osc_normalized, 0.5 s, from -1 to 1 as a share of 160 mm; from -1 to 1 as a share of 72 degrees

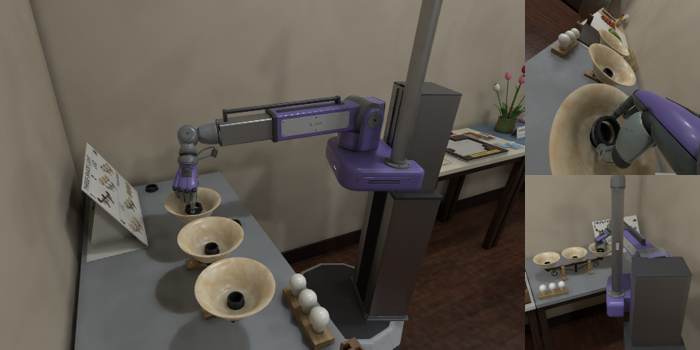R 650 271 162, 0 0 -100, -5 100 0, 24, tips 15 15 122, 15 77 123, 7 32 70, -8 29 64, -17 31 56. Base. Camera 447 1177 726, -2 -90 -44, -100 2 1

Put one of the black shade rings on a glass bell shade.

[-0.002, -0.001, -0.070, 0.000, 0.000, 0.000, 0.79, 0.000, 0.000, 0.000, 0.000, 0.000, 0.000, 0.000, 0.000, 0.000, 0.000, 0.000, 0.000, 0.000, 0.000, 0.000, 0.000, 0.000, 0.000]
